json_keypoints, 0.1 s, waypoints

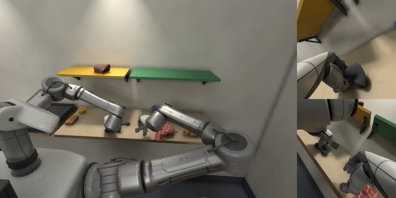R 502 -294 68, 29 11 -95, 89 35 31, 38, tips 14 24 134, 25 78 136, 6 78 135, -11 79 131. L 577 -82 23, 34 17 -92, -82 -42 -38, 10, tips 16 -37 133, 25 -64 136, 7 -63 136, -12 -57 131. Base. Camera -238 -360 622, 91 4 -42, 5 -100 2
{"right": {"points": [467.3, -306.4, 182.5, 476.3, -303.7, 59.4, 527.5, -283.5, 77.2], "thumb": [14.1, 23.6, 134.2], "index": [25.0, 77.6, 135.7], "middle": [6.1, 77.7, 135.0], "ring": [-11.3, 78.5, 131.3]}, "left": {"points": [535.3, -102.7, 134.3, 564.1, -88.5, 17.6, 589.1, -75.7, 29.3], "thumb": [16.3, -36.7, 133.3], "index": [24.8, -63.5, 135.7], "middle": [6.5, -63.1, 135.9], "ring": [-11.8, -57.4, 131.4]}, "base": [0.0, 0.0, 0.000]}

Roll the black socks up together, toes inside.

{"right": {"points": [467.4, -305.8, 182.7, 476.4, -303.1, 59.7, 527.0, -283.5, 77.1], "thumb": [14.5, 24.3, 134.5], "index": [25.2, 77.9, 135.4], "middle": [6.1, 78.1, 135.0]}, "left": {"points": [535.4, -102.8, 133.3, 564.2, -88.5, 16.7, 589.0, -75.8, 28.3], "thumb": [15.4, -33.8, 134.0], "index": [24.8, -61.1, 135.2], "middle": [6.5, -60.1, 135.0], "ring": [-11.8, -55.8, 131.0]}, "base": [-0.2, 0.0, 0.000]}
